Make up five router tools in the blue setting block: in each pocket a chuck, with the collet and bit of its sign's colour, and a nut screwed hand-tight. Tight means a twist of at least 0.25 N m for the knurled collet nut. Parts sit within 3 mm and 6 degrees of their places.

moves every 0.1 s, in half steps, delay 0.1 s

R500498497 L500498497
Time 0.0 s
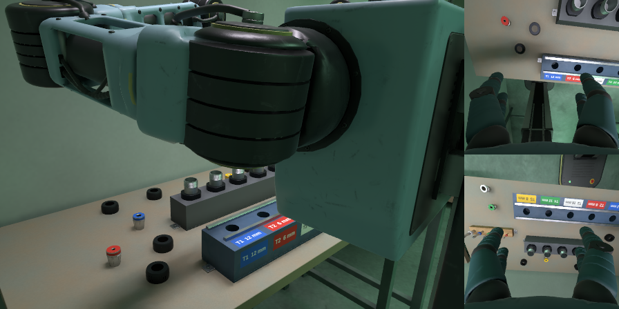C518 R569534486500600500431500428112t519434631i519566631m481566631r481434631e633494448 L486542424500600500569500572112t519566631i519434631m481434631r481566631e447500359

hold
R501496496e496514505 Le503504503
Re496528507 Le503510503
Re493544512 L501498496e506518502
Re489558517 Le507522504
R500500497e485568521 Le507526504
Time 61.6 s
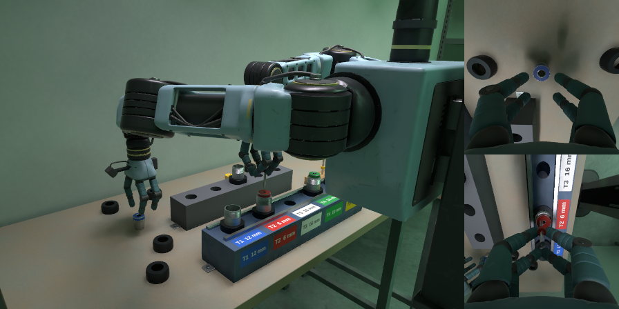C518 R518571445500600500566500425006t518489630i519512631m481505628r481494628e575511496 L441604465501600499433501575037t518527631i519473631m481474631r481527631e467526396

hold
hold
Ri500475486
hold
hold
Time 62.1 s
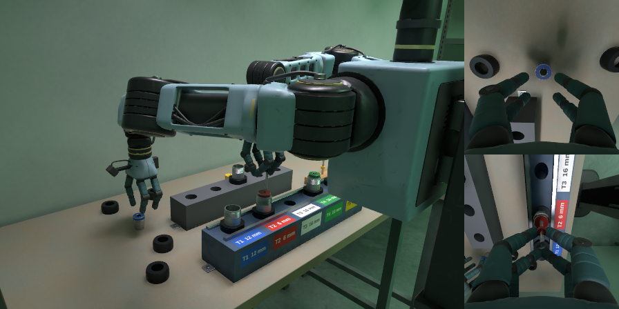C518 R519571444500600500566500425006t518489630i519512631m481505628r481494628e575511496 L442604464501600500433501575037t518527631i519473631m481474631r481527631e467526395

hold
hold
hold
hold
R500500497 L505508504
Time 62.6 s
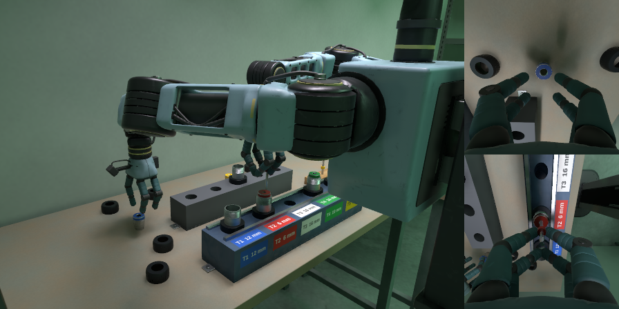C518 R519571444500600500566500425006t518489631i519512631m481505628r481494628e575511496 L442603464501600500433501575037t518527631i519473631m481474631r481527631e467526395

R497502495 L505518507502500501500
R498504493 L505532507
R498508496 L503538503
R501510498 L503538500
R503512500 L503530500t500494500i500506500m500506500r500494500
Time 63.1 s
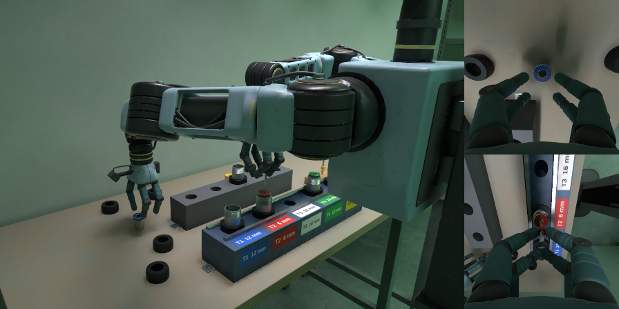C518 R518572444500600500566500425006t518489631i519512631m481505628r481494628e574512496 L442609465501600500433500575037t518527631i519473631m481474631r481527631e468529397

L503518500t500497499i500505499m500504499r500496499
L504508498499502502500t500486495i500521493m500521493r500479493
R503502500 Lt501500500i500505500m500504500r500495500
Li500498501m500502501
L503498500t500501501i500500501m500497503r500503503
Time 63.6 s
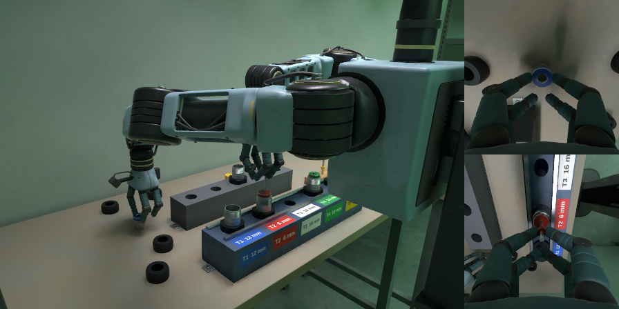C518 R518573444500600500566500425006t518489631i519512631m481505628r481494628e574512496 L442612465500600500434500575028t519523630i519479631m481485629r481515629e469530398

Lt500486495i500520492m500517493r500483493
Lt500474488i500538479m500535479r500466479
Lt500468483i500545469m500540470r500460470
Lm500529477r500471477
Lt500469484i500546468m500530477r500470477
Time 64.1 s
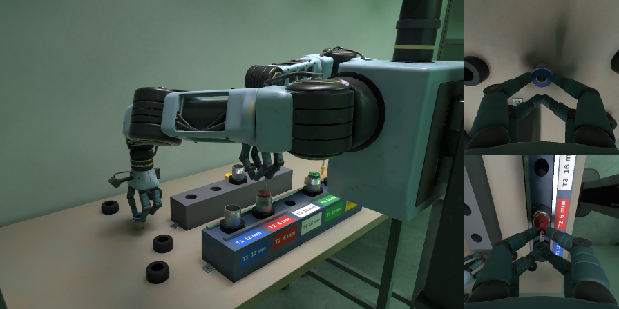C518 R518573444500600500566500425006t518489631i519512631m481505628r481494628e574512496 L442612465500600500434500575024t519520629i519480630m481495625r481505625e469530398

hold
Lt500470485
R503500500
R503512500
R503524500
R501538498
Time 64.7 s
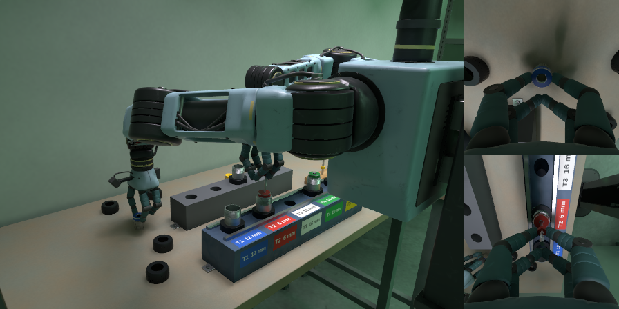C518 R518574444500600500566500425006t518489631i519512631m481505628r481494628e574513496 L442612465500600500434500575024t519520629i519480630m481496626r481505626e469530398

R501544498
R501540498
R503532500t500510496i500480490m500488494r500511494
R503520500t500504499i500493497m500496498r500504498
R503510500500502500500t500499500i500501500m500501500r500499500 L504494498
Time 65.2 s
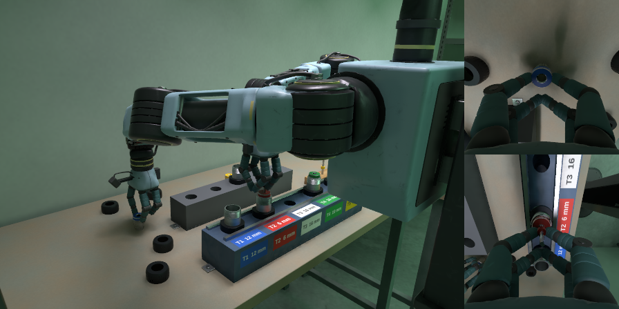C518 R518581443500600500566500425006t518489631i519512631m481505628r481494628e573516496 L442612465500600500434500575024t519520629i519480630m481496626r481505626e469530398

Rt500497500i500503500m500503500r500497500 L504476498
R504496501500500500500i500503500m500503500r500497500 L504454498
R506482499t500498500 L508426496
R506462499 L518406491
R503432500t500499500i500501500m500504501r500496501e506466499 L536390481
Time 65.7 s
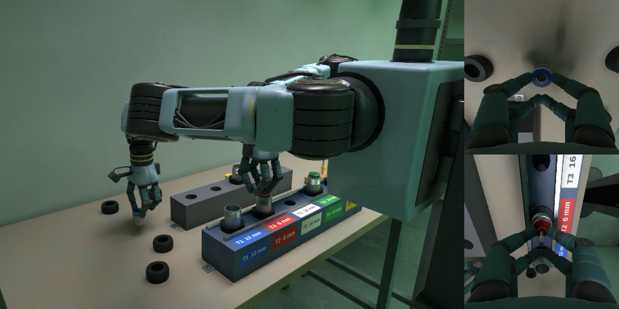C518 R518582444500600500566500425013t518486631i519515631m481509628r481491628e573517496 L442607465500600500434500575024t519520629i519480630m481496626r481505626e468527397

R507412504t500499500i500501500m500506502r500495502 L558386470
R531424525t500499500m500506502r500494502 L581394458
R563452549t500499500m500505502r500495502 L600406448
R590480574 L615424442i500546466
R602496587e613502564 L625438439
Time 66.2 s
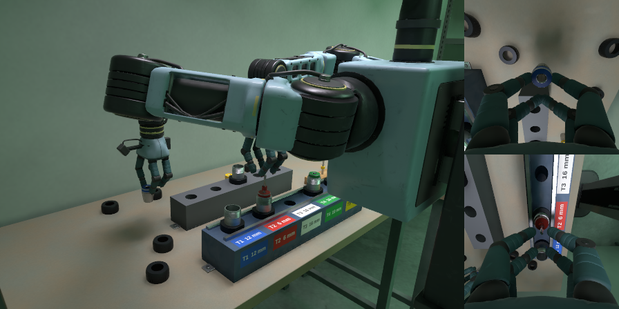C518 R521569446500600500566500425016t518484631i519516631m481514630r481485630e578511498 L452587459499600500434499575024t519520629i519480630m481496626r481505626e464515385

R604504588e621504558 L630452436
R599510584e621506548 L631462434e498470452
R587516571m500501500 L632472430
R572520557 L632480430
R552522540 L632486430
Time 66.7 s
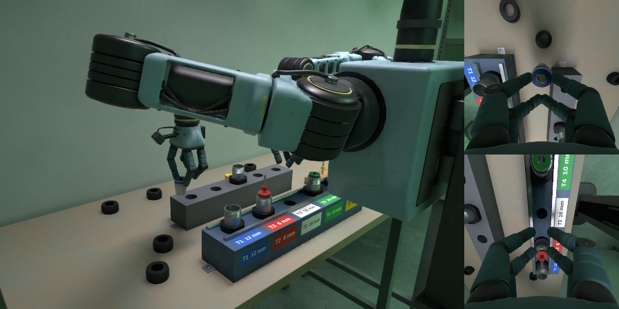C518 R541570464499600500566500425016t518484631i519516631m481516631r481484631e604512510 L479577447499600501434499575023t519520629i519480630m481496626r481505626e462508372

R532520524 L627490433
R517514511 L615494439
R507508504 L597496448
L571500460e504490508
L551500472
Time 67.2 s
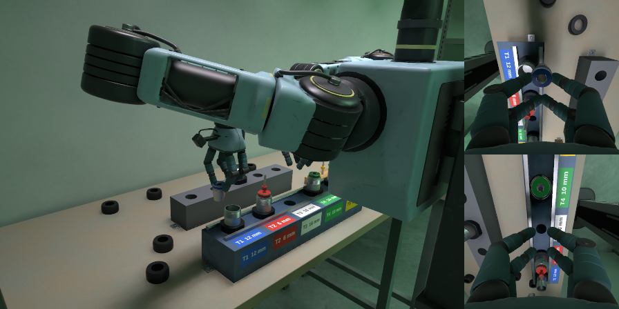C518 R546573468500600500566500425016t518484631i519516631m481517631r481484631e609514511 L499576436499600500434499575023t519520629i519480630m481496626r481505626e463507370

hold
L516500493
hold
hold
hold
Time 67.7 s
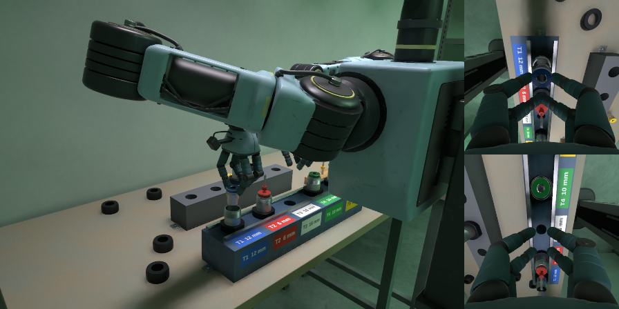C518 R546573468500600500566500425016t518484631i519516631m481517631r481484631e609514511 L506576433500600500434500575023t519520629i519480630m481496626r481505626e463506372

L501508498
L500518497
L500534497
L500542497
L501544498
L501538498
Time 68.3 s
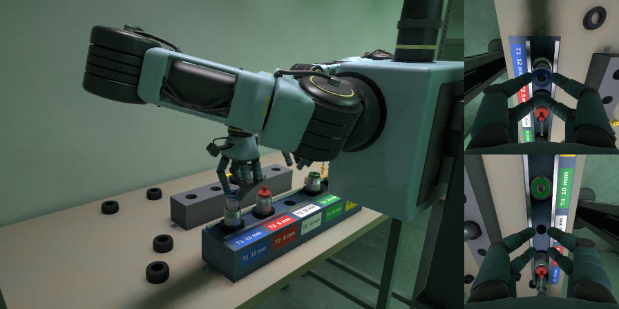C518 R546573468500600500566500425016t518484631i519516631m481517631r481484631e609514511 L506580433500600499434500575023t519520629i519480630m481496626r481505626e463508372

L501528498
L501518498
hold
hold
L503500500502500501500
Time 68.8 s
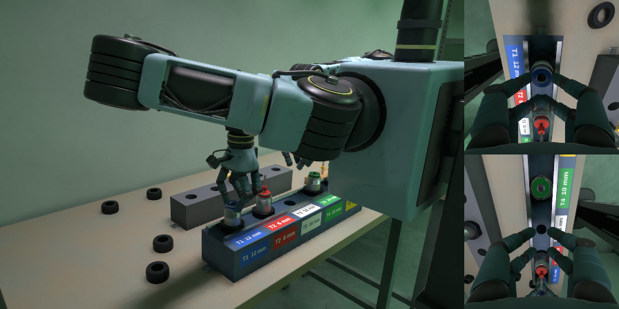C518 R546573468500600500566500425016t518484631i519516631m481517631r481484631e609514511 L505586433500600499434500575023t519520629i519480630m481496626r481505626e462510373

hold
hold
L501500498t499471486i501546465
R502500501t500494500i500506500m500506500r500493500 Lt499477490i501538477m500524483r500476483
R495500512t500489500i500511500m500511500r500489500 Lt500492498i500515495m500509496r500491496
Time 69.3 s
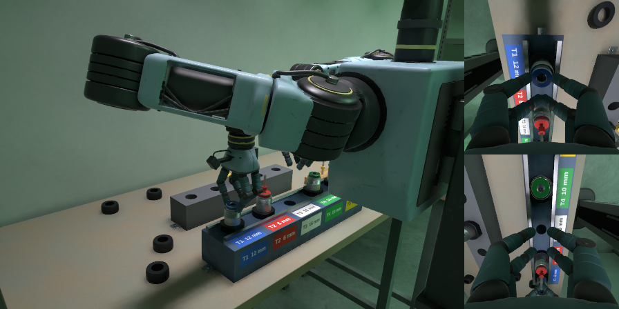C518 R546573468500600500566500425016t518484631i519516631m481517631r481484631e609514511 L506586433500600500434500575023t519520629i519480630m481496626r481505626e462510374

R486500527m500510500 L501498498t501501500i500499500m500499500r500501500
R468500554 Lt501503500i500497500m500497500r500503500
R452500580 L501496498t500504500i500496500m500496500r500504500
R440500601e490506500 L501494498i500497500
R436502613e481504498 L501494498i500498500
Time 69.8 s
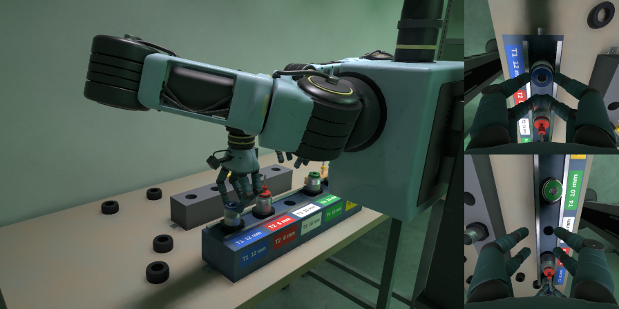C518 R541573477500600499566499425038t518473631i519527631m481527631r481473631e609515512 L506586433500600500434500575031t519524630i519477631m481492626r481509626e462510373

R432506618e473502496 L501490498t500500501m500490502r500509502
R434512619 L501484498i500499500m500487503r500512503
R435520614 L501472498t500500501m500487504r500513504
R440528608 L497466500t500505500i500495500m500486503r500514503
R449538590503502503500 L474470510500498500500t500506500i500494500m500489502r500511502
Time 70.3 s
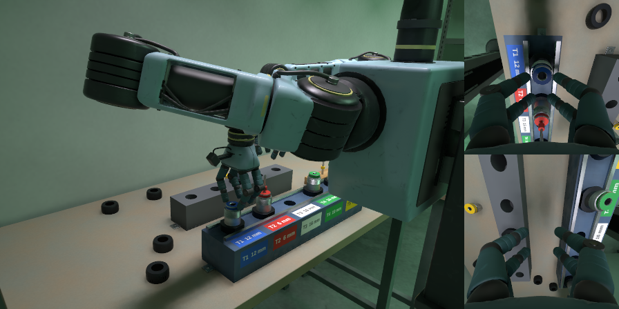C518 R529575497501600499566499425038t518473631i519527631m481527631r481473631e604516511 L505584433500600500434500575034t519525631i519475631m481481629r481519629e462509373

R461544569 L441482521500496500500r500508501e498498480
R474542544 L407492535500494500500m500495500r500505500e498502480
R485534524 L381498544500494500500r500503500e497506485
R495522509 L367500549500494500500e498508496
L360502551500492500500m500499500
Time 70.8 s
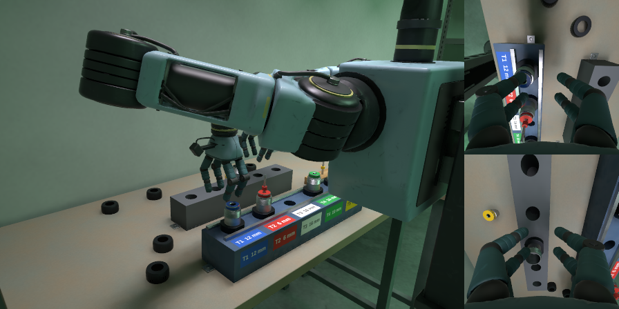C518 R521582510500600499566499425038t518473631i519527631m481527631r481473631e598521510 L494580437500600500432500574045t519531631i519469631m481470631r481530631e462509369

L357506551
L357512551500492503500
L357518551500492503500
L359526552502492504500
L362538552503492503500
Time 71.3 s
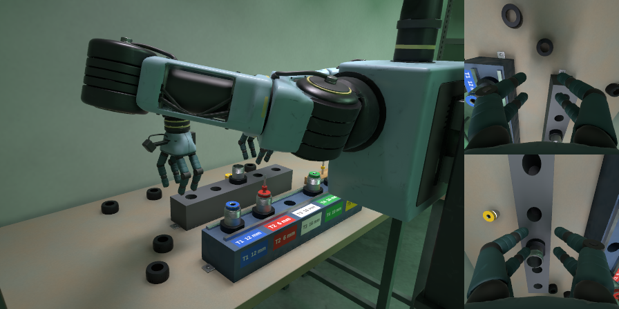C518 R521584511500600500566500425038t518473631i519527631m481527631r481473631e598521510 L466582447501600499429501570045t519531631i519469631m481469631r481531631e462511372

L369552550502494504500
L379570546502494504500
L396586539500494503500
L422594529500492503500
L448592519502492504500
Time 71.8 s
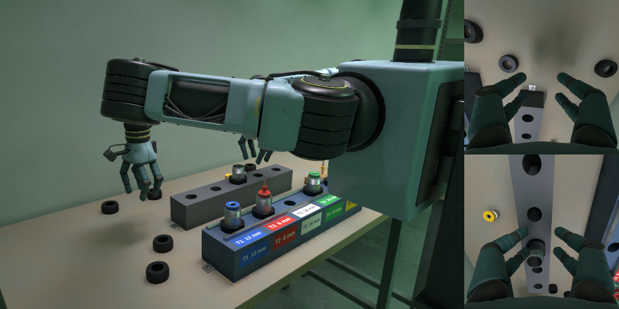C518 R521584511500600500566500425038t518473631i519527631m481527631r481473631e598521510 L441592457501600499426501567045t519531631i519469631m481469631r481531631e463519386

L472576508502492504500
L487554503502492504500
L497532500
hold
hold
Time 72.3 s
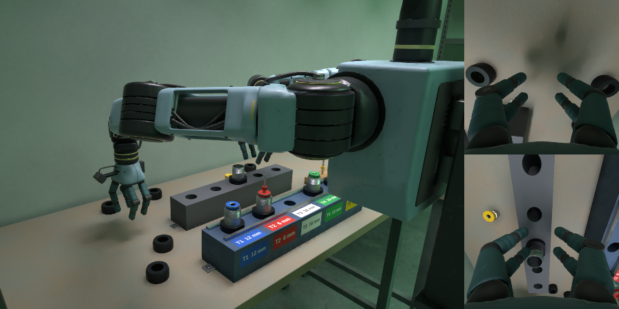C518 R521584511500600500566500425038t518473631i519527631m481527631r481473631e598521510 L434606459500600500422500563045t519531631i519469631m481469631r481531631e466528393

hold
hold
hold
B506500500
B516500500
B529500500
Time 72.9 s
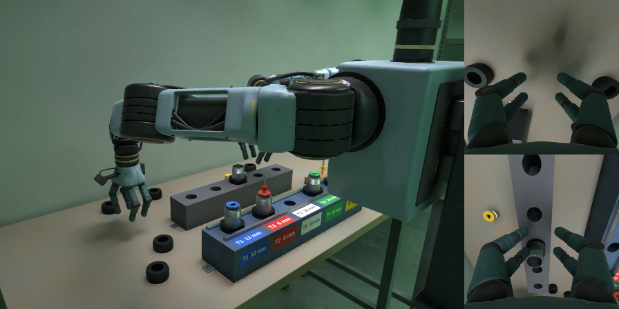C518 R521583511500600500566501425038t518473631i519527631m481527631r481473631e596521511 L434606460499600500422499563045t519531631i519469631m481469631r481531631e465528395

B538500500
R496504505 B545500500
B548500500
B547500500
B542500500
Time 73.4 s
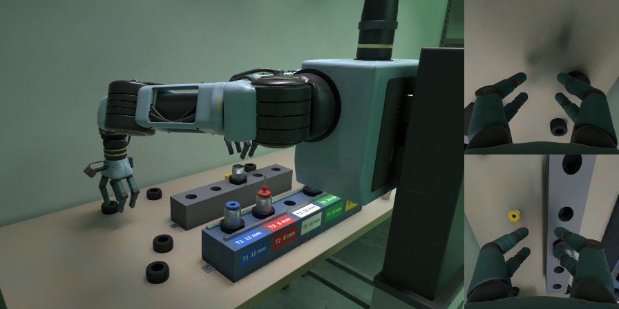C518 R507584526500600500566500425038t518473631i519527631m481527631r481473631e584521524 L421607475500600500422500563045t519531631i519469631m481469631r481531631e454528409

B535500500
B525500500
B513500500
hold
hold
